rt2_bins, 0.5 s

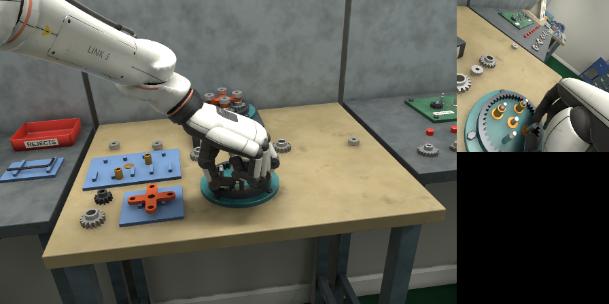R 566 -308 869, 0 -4 -100, 4 -100 4, 9, tips 24 45 154, 25 89 157, 9 62 100, -14 58 89, -31 57 78. Base. Camera -71 -291 1289, 88 1 -47, -2 -100 -6

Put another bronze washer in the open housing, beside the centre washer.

0 131 133 154 128 128 128 234 129 127 128 128 128 127 128 128 130 128 128 131 128 128 131 128 128 128
